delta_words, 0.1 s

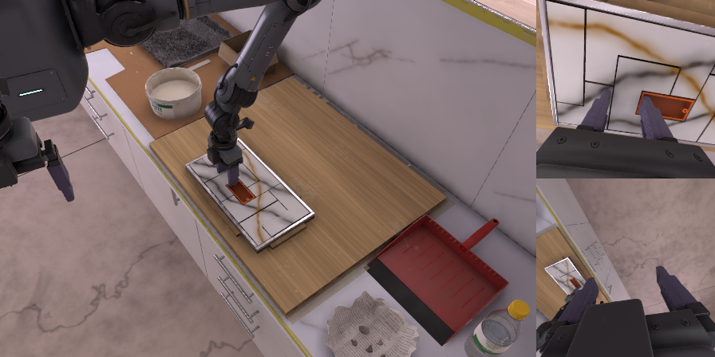R -334 490 384, 0 100 0, -92 0 -40, 94. L -113 924 818, 0 100 0, 60 0 -80, 47. Base. Camera 975, 0 76 66, 100 0 0

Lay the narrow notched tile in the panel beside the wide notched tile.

R right 0 L up 4 tipaway 0 open 7 B500500500
